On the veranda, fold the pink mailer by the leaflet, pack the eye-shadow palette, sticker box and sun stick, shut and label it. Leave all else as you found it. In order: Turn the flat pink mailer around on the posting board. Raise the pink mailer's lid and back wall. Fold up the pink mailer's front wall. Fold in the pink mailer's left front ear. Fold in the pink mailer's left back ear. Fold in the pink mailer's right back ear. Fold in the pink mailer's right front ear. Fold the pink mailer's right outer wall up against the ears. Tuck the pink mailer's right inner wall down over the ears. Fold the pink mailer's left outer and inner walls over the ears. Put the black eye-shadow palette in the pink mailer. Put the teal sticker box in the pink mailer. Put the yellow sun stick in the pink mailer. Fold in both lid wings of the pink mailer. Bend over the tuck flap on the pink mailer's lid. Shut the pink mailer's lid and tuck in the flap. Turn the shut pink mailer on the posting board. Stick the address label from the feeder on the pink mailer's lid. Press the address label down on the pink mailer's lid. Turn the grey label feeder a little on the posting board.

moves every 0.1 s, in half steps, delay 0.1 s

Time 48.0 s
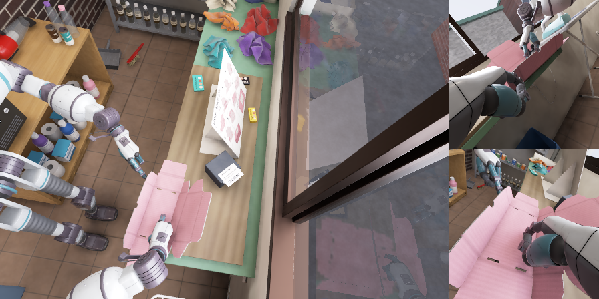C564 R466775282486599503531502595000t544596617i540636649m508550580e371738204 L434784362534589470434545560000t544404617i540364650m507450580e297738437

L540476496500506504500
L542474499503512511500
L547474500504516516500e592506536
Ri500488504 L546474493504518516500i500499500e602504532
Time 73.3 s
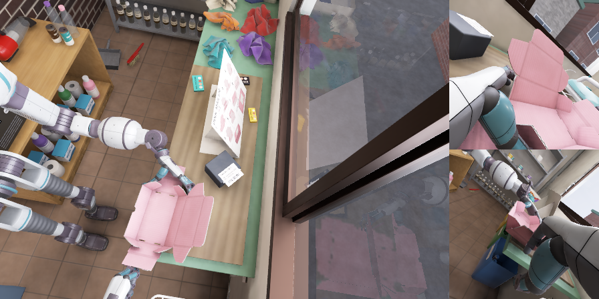C564 R448762243525594522519473594032t521522653i522594655m508554593e326728179 L468774325479537410402499522119t521545630i530340631m506340632e343763401

R508486537
R507500539i499501500 L500500500
R508510542
R508520542
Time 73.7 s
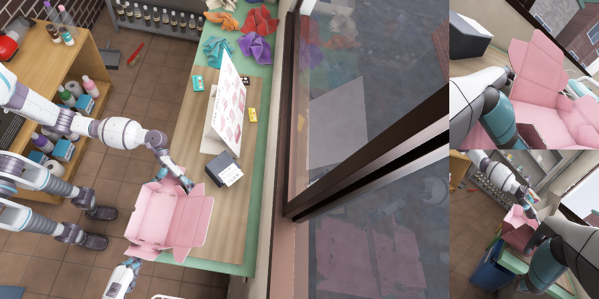C564 R450761251525594522519473594032t522522653i521594655m508554593e330731181 L468774325479537410402499522119t521544630i530340631m506340632e343763401

R507522539 Lt500501499
R506526536
R506528534 Lt500500499
R506530534 Lt500499500
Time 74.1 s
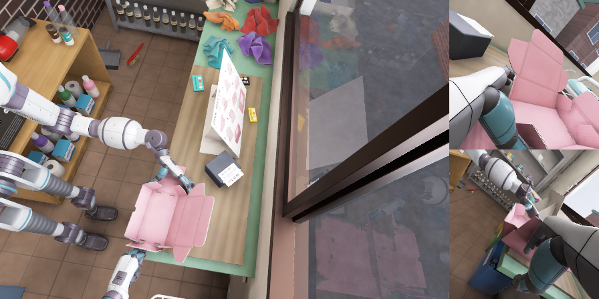C564 R452767259525594522519473594032t521522653i521594655m508554593e332735186 L468774325479537410402499522119t521544630i530340631m506340632e343763401

R506526536 L499500502t500497503i500503502m500501501
R506520529 L499498502t501491506i500507504m500504502
L497498501t501483511i499512507m500507503
Ri500501500 Lt501483511i499511506m500507503
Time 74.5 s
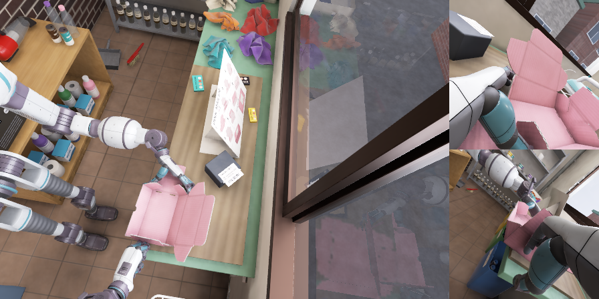C564 R453770264525594522519473594031t522522653i521593655m508554593e334737189 L468774326479537410402499522119t521540633i530345633m506343633e343763401

Lt501479512i499513506m500507503
L499500497t500484509
L499498497i500507504m500504503
Ri499504500 L498498496t500493504i500503503
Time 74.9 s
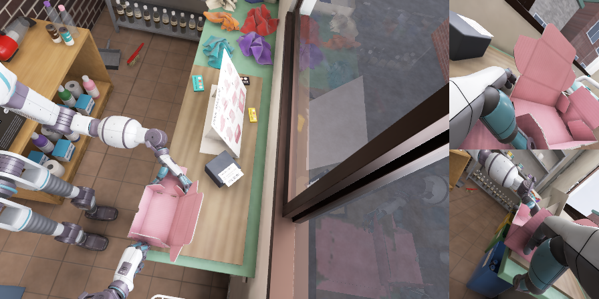C564 R453770264525594522519472594031t521522653i522592655m508554593e334737189 L468773326478537410403498523119t521525643i529357640m506351637e343762402

Li501503503m500501502
Ri499505500 L498500496t501495502i501506503m500502502
Lt501492503i501510505m500505504
Ri499504500 L497498498t501489505i500510506m500507505
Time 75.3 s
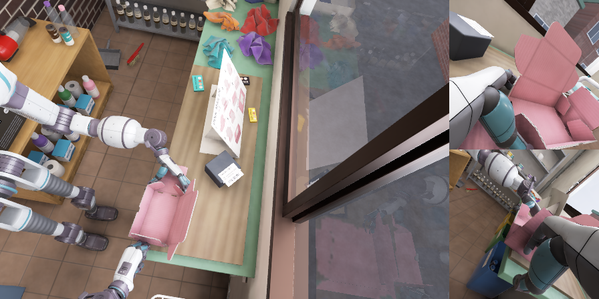C564 R453771264525594522519472594031t521522653i522593655m508554593e334737189 L467773326479537410402499522119t520520646i529360642m506354640e342762402

L497496498t502488504i500510505m500506504
Ri499505500 Lt502486504i500511505m500506503
L498498496t502486503i501512505m500505503
Ri499506500 Lt502487503i501513505m500505503
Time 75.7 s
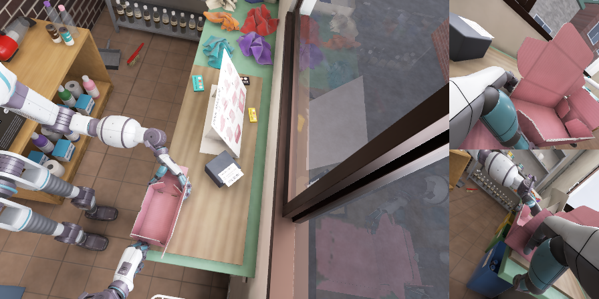C564 R453770264525594522519472594031t521522653i522592654m508554593e333737189 L467773326480537409402499521119t520510650i529365646m506362645e342762402

L496500495t502487503i501514505m500505503
Ri499507500 Lt502485503i500514505m500505503
Li500514505m500505503
Lt501490502
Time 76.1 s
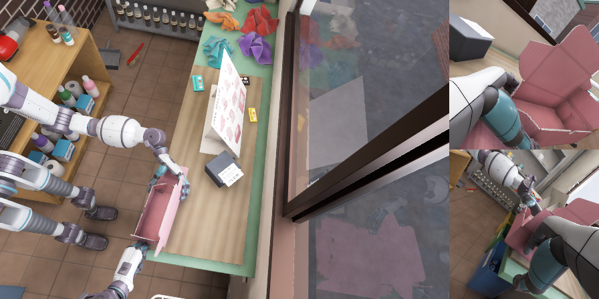C564 R453771264525594523519472594031t521522653i522592654m508554593e333737189 L467772327480537409402499521115t520504652i529369650m506368649e341762402

Ri499508500 Lt501494501i501509504m500503502
Lt501497500i501507503m500502502
Ri499509500 Lt501493504i501513507m500510506
Lt501496503i500510505m500508505
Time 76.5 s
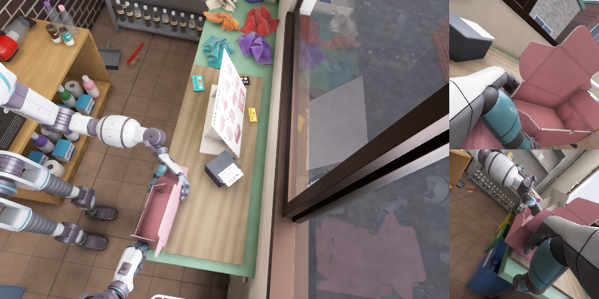C564 R453771264525594523519472594031t521522653i522592654m508554593e333737189 L467772327480537409402499521118t520507652i529368652m506370652e341762402

Lt501497502i500508504m500504503
Ri498511500 Lt501496501i501508503m500499500
Lt501496501i501506502
Lt501497501
Ri498512500
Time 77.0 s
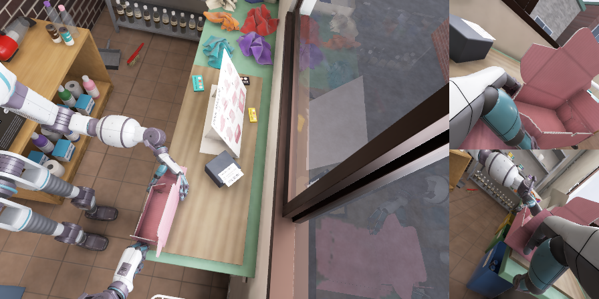C564 R453771263525594523519472594031t521522653i522592654m508554593e333737189 L468772327481537409402499520119t520514652i529367652m506372655e341762402

hold
Lt501496501i501505502
Ri498513500 Lt501497501
Lt501498501i500503501
Lt500499500i500501500
Ri498512500 Lt500499500i500499500
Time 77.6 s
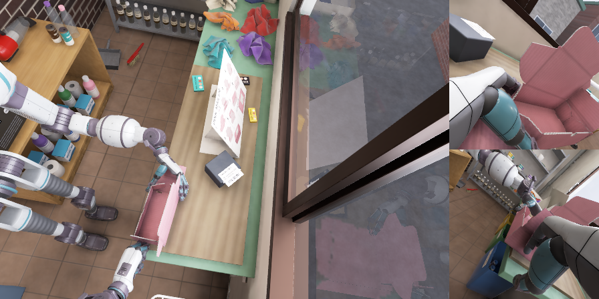C564 R453771263525594523519472594032t521522653i521594655m508554593e333737189 L467772327480537409402499521119t520517651i529367652m506372655e341762402

Lt500499500m500499500
Lt500499500i500498499m500498500
Ri498510500 Lt501500500
Lt501501500i501495498m500497499
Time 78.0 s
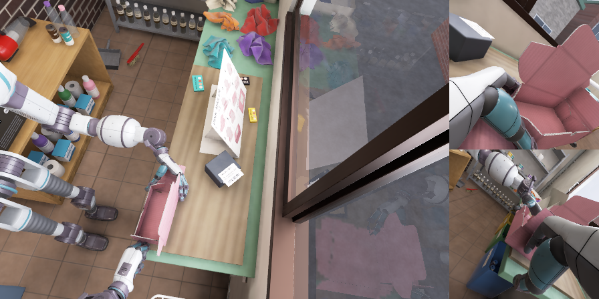C564 R453771263525594523519472594033t521522653i521597655m508554593e333737189 L467772327479537409402499522119t519520649i528367652m506370655e342762402

Ri499508500 Lt501500500i501494497
Ri499506499 Lt501498499i501494496
Ri499503499 Lt502495499i500499499
Ri500500499 Li500499499
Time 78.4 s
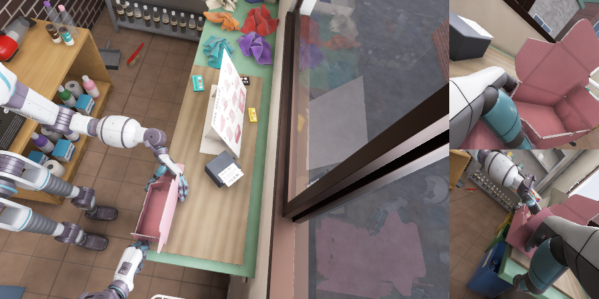C564 R453771264525594522519473594035t522522653i520601655m508554593e334738189 L467773326479537410402499522119t520519648i529364651m506368654e342762402

Ri500499500 Lt502496500i500498498
Ri500498500 Lt501498500i501497498m500498499
Ri500498500 Lt500501500i501507502m500501500
Ri500497500 Lt500499502i501509504m500503501
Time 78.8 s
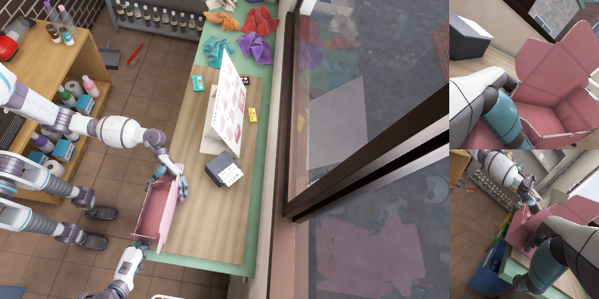C564 R453771264525594522519473594034t522522653i521599655m508554593e334737189 L467773326479537410402499522119t521519647i529368652m506367653e341762402

Ri500497500 L500500500t500493503i500509503m500505501
Ri500497500 Lt501493503i500504501
Ri500497500 Lt500497501i500501501m500501500
Lt500501500m500499500
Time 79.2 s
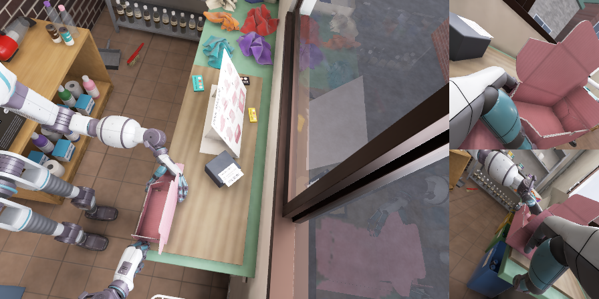C564 R453771264525594522519473594033t521522653i521595655m508554593e334737189 L467772326479537410402499522119t521517649i530370653m506372654e342762402

Lt500502499i500502501m500498500
Lt500502499
Li500501500
Lt500499501i500499500m500501500
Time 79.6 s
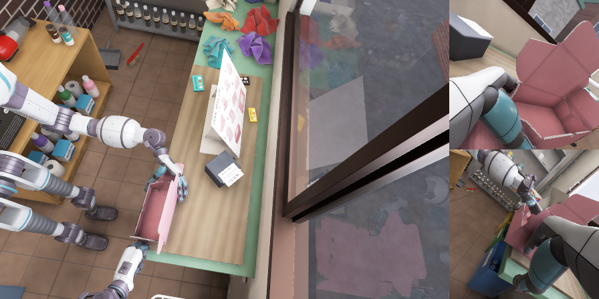C564 R453771264525594522519473594032t521522653i521594655m508554593e334737189 L467772326479537410402499522119t521521647i530371654m506370654e341762402

Lt500498501i500498499
Lt500499500i500498499m500499500
Li500498499
Lt501500500
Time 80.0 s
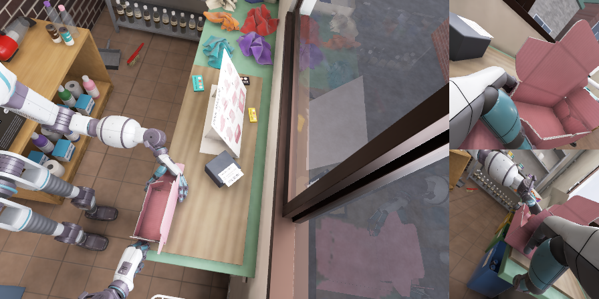C564 R453771264525594522519473594032t521522653i521594655m508554593e334737189 L467773326479537410402499522119t520521647i530368652m506370654e342762402

Lt501500500
hold
hold
hold
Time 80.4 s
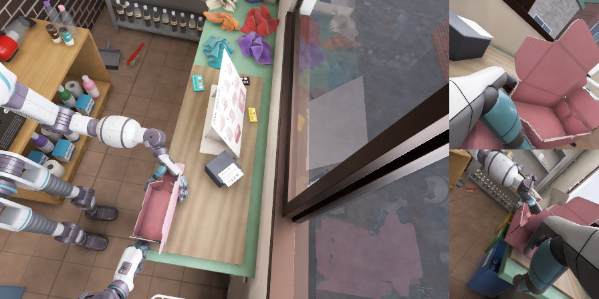C564 R453771264525594522519473594032t521522653i521594655m508554593e334737189 L467773326479537410402499522119t521522647i530367652m506369654e342762402

R503500488500498500500
R507500476500496500500
R509498468500494500500 Lt500498501i500501501
R508494470500494500500
R504478465
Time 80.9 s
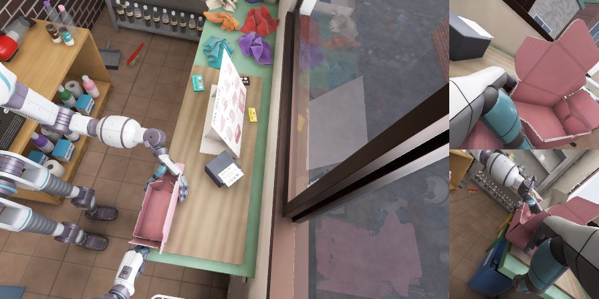C564 R454770259524594523516473595032t522522653i521594655m508554593e335736187 L467773326479537410402499522119t521521647i530366652m506369654e341762402

R499460462
R495448469 Lt500499500i500502501
R495450481 Li500503501
R499456497e510492492
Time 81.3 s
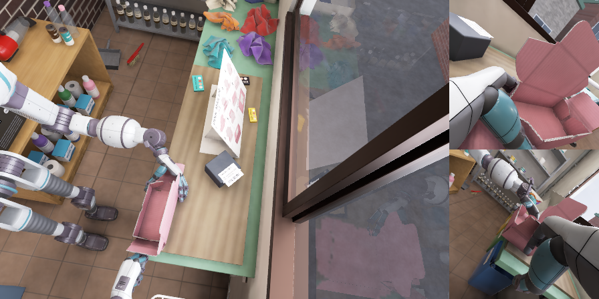C564 R454762253524594523516473595032t522522653i521594655m508554593e335731182 L467772326479537410402499522119t521521647i530366652m506369654e341762402

R504464514e515500502
R506476534
R507482546 Li500498499
R507492551504498500500
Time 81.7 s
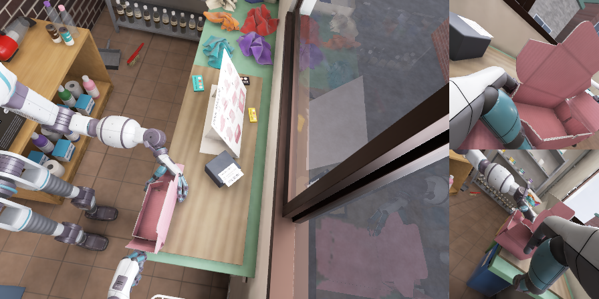C564 R454755256524594523516473595032t522522653i521594655m508554593e338732184 L467772326479537410402499522119t521522647i530370654m506369654e342762402

R507498551513498498500 Lt501498500i501497498
R509498547522496494500 Li501497498
R509500545529494494500 Lt501497501i501496498
R502508540529492490500i500501500 Li500496497
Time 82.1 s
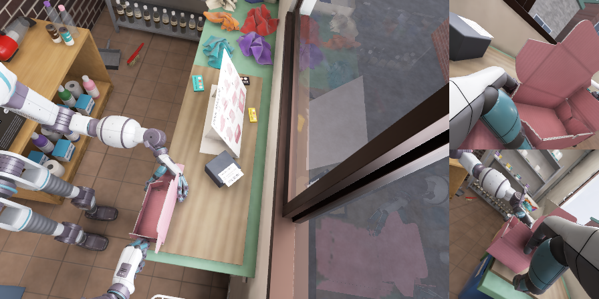C564 R456754267526591533513463592031t522522653i522592654m508554593e340738190 L467773326479537410402499522119t521521646i530370653m506369654e341762402

R496520537524492486500i500504500 Li501495496
R493526535517494487500i499507501 Lt501498501i501494496
R495526536511496490500i499509501 Li501495496
R499522537498498496500i499508501 Li500499501
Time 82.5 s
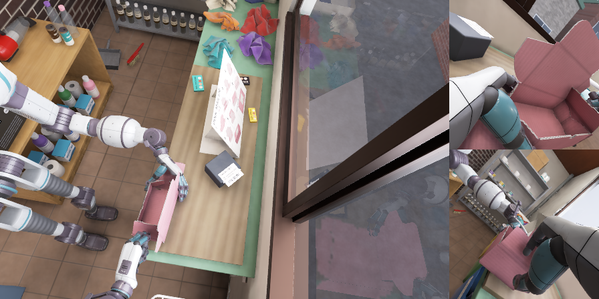C564 R456757275531582548505448585030t522522653i522591654m508554593e336744198 L467772326479537410402499522119t520520647i531365650m506369654e342762402

R503518534487502499500i499506500 Li499503503
R504508521
R500506507495502501500i500501500
R500502500i500499500 Lt501500501i500503501
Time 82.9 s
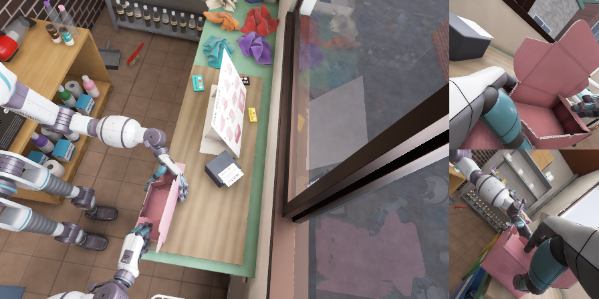C564 R457760280532584544505452588034t522522653i521599655m508554593e338744199 L467772326479537410402499522119t521520647i530365652m506369654e342762402

Ri500498500
Ri501497500
R500500504493502500500t500502500i501498500 Lt501499500i499502500
R500502516479506504500t500506500i501493500m500500498 Lt501499500
